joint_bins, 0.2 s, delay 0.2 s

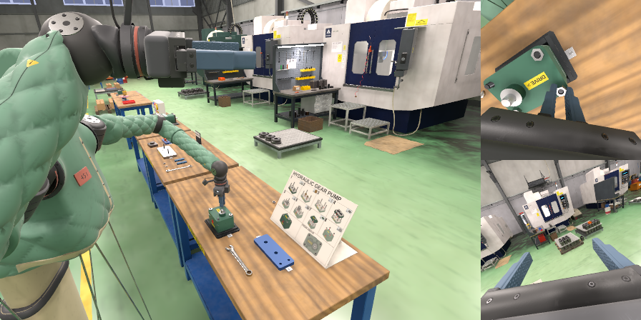R joints 49 79 -1 133 57 -69 -128, 600 -456 873, 100 3 -7, 2 -99 -11, 110. L joints 63 70 -92 115 -111 70 -155, 601 406 100, 0 0 -100, 42 91 0, 16. Torso joints 899. Base. Camera 539 -869 881, 12 91 -38, 99 -16 -5

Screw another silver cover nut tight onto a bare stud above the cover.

128 128 128 128 128 128 128 255 127 128 129 128 128 128 139 72 128 128 128 128
